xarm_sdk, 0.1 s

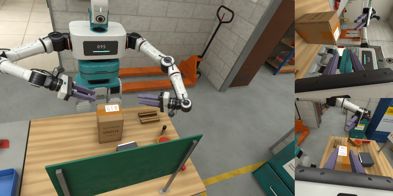R 436 -94 1118, 8 88 -48, 100 -9 -1, 40. L 475 164 1088, -58 -78 -24, -2 -27 96, 40. Base. Camera 1149 -168 1793, -65 36 -67, 34 93 17
right.set_servo_cartesian([436.1, -94.0, 1118.0, -178.8, -61.5, 83.7])
right.set_gripper_position(263)
left.set_servo_cartesian([475.1, 163.9, 1087.7, 103.7, 8.1, -34.6])
left.set_gripper_position(268)
base.move(0.0, 0.0, 0.0)

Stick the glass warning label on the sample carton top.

finish()
